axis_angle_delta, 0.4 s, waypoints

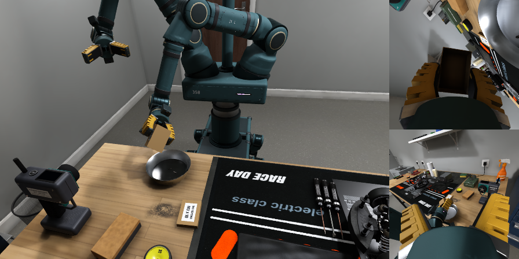R 443 -342 345, 80 58 -15, 59 -81 0, 87. L 571 -147 135, 93 35 -7, -31 70 -65, 49. Camera 1074 119 525, -80 -23 -56, -24 97 -6

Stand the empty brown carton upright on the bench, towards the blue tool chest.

left position: 0.7 -3.6 -0.1; rotation: -0.91 0.33 0.25 26.0; gripper: 4.6
